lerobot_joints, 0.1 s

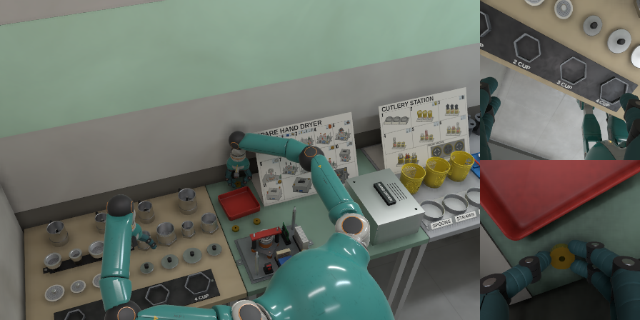R joints 115 55 -91 57 104 -83 -19, 661 -266 879, 2 -1 -100, 71 71 1, 18, tips 0 -18 145, 12 17 147, -12 18 146. L joints 125 86 -70 94 -70 110 -50, 484 328 1085, 0 0 -100, 0 -100 0, 126, tips 0 75 145, 12 -74 147, -12 -74 147. Torso joints 394. Base. Camera -430 704 2346, 55 -49 -68, -67 -74 -1
{"right_j1.pos": 115.2, "right_j2.pos": 54.8, "right_j3.pos": -90.7, "right_j4.pos": 56.8, "right_j5.pos": 103.9, "right_j6.pos": -82.7, "right_j7.pos": -19.3, "right_grip.pos": 14, "right_thumb_x.pos": 0.0, "right_thumb_y.pos": -17.7, "right_thumb_z.pos": 145.3, "right_index_x.pos": 11.5, "right_index_y.pos": 16.8, "right_index_z.pos": 146.9, "right_middle_x.pos": -11.5, "right_middle_y.pos": 18.0, "right_middle_z.pos": 146.3, "left_j1.pos": 124.7, "left_j2.pos": 86.3, "left_j3.pos": -70.0, "left_j4.pos": 94.1, "left_j5.pos": -69.7, "left_j6.pos": 109.8, "left_j7.pos": -49.7, "left_grip.pos": 100, "left_thumb_x.pos": 0.0, "left_thumb_y.pos": 75.1, "left_thumb_z.pos": 145.4, "left_index_x.pos": 11.5, "left_index_y.pos": -74.0, "left_index_z.pos": 146.6, "left_middle_x.pos": -11.5, "left_middle_y.pos": -74.0, "left_middle_z.pos": 146.6, "t1.pos": 394.3, "forward.pos": 0.0, "left.pos": 0.0, "turn_left.pos": 0.0}

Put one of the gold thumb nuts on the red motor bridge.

{"right_j1.pos": 115.2, "right_j2.pos": 54.8, "right_j3.pos": -90.7, "right_j4.pos": 56.8, "right_j5.pos": 103.9, "right_j6.pos": -82.7, "right_j7.pos": -19.3, "right_grip.pos": 2, "right_thumb_x.pos": 0.0, "right_thumb_y.pos": -8.6, "right_thumb_z.pos": 141.6, "right_index_x.pos": 11.5, "right_index_y.pos": 8.7, "right_index_z.pos": 143.9, "right_middle_x.pos": -11.5, "right_middle_y.pos": 11.5, "right_middle_z.pos": 143.8, "left_j1.pos": 124.7, "left_j2.pos": 86.3, "left_j3.pos": -70.0, "left_j4.pos": 94.1, "left_j5.pos": -69.7, "left_j6.pos": 109.8, "left_j7.pos": -49.6, "left_grip.pos": 100, "left_thumb_x.pos": 0.0, "left_thumb_y.pos": 75.1, "left_thumb_z.pos": 145.4, "left_index_x.pos": 11.5, "left_index_y.pos": -74.0, "left_index_z.pos": 146.6, "left_middle_x.pos": -11.5, "left_middle_y.pos": -74.0, "left_middle_z.pos": 146.6, "t1.pos": 394.4, "forward.pos": -0.3, "left.pos": -0.1, "turn_left.pos": 0.0}
